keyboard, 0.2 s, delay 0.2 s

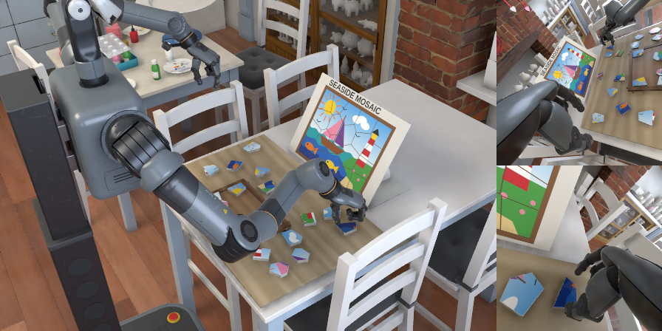R 235 1118 1231, 2 100 1, 100 -2 3, 32, tips 17 13 123, 27 80 125, 6 44 75, -13 40 67. L -184 885 1684, -1 100 0, -96 0 29, 26, tips 17 -17 124, 26 -75 125, 6 -43 75, -13 -40 66. Base. Camera 1903, -3 59 80, 100 6 0

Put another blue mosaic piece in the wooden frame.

R> a1 f10 s1 z7
